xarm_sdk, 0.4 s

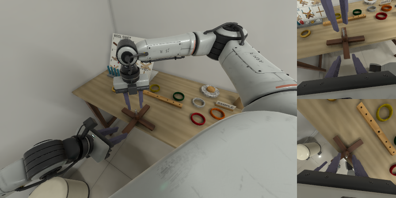R 437 -148 110, 1 0 -100, -35 -94 0, 46. L 377 -34 49, 29 -60 -74, -90 -44 0, 46. Base. Head -32 47. Camera 138 -42 491, 58 -36 -73, -52 -85 0
right.set_servo_cartesian([436.7, -147.6, 110.4, -179.9, -0.8, -20.2])
right.set_gripper_position(305)
left.set_servo_cartesian([377.2, -33.8, 49.1, -179.9, -41.9, -64.3])
left.set_gripper_position(306)
base.move(0.0, 0.0, 0.0)
head.move(-31.5, 46.9)

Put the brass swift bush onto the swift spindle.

right.set_servo_cartesian([516.6, -180.0, 112.7, -180.0, -11.6, -10.8])
right.set_gripper_position(265)
left.set_servo_cartesian([377.1, -33.6, 48.9, -180.0, -41.9, -64.2])
base.move(-0.1, 0.0, 0.0)
head.move(-31.4, 46.8)
